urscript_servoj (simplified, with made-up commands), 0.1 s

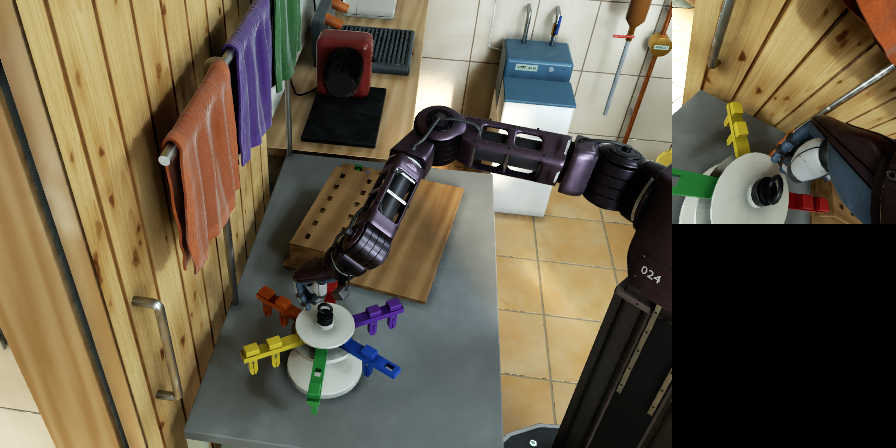R joints 101 64 -117 89 57 -78 102, 518 -441 186, 0 0 -100, 36 -93 0, 0, tips 13 47 97, 20 42 105, 4 37 101, -9 36 48, -18 34 44. Torso joints 749. Base. Camera 1052 212 1093, -51 -57 -65, -75 66 2
servoj([1.7633, 1.1117, -2.0419, 1.5591, 0.9972, -1.3596, 1.7841])
rq_move(255)
set_thumb([0.013, 0.047, 0.097])
set_index([0.020, 0.042, 0.105])
set_middle([0.004, 0.037, 0.101])
set_ring([-0.009, 0.036, 0.048])
set_little([-0.018, 0.034, 0.044])
set_torso([0.749])
set_base([0.000, 0.000, 0.0000])

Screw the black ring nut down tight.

servoj([1.8387, 1.1242, -2.0679, 1.5854, 1.0244, -1.3843, 1.7477])
rq_move(209)
set_thumb([0.013, 0.024, 0.104])
set_index([0.021, 0.054, 0.106])
set_middle([0.005, 0.052, 0.105])
set_ring([-0.009, 0.034, 0.054])
set_little([-0.018, 0.033, 0.049])
set_torso([0.747])
set_base([0.000, 0.000, 0.0004])
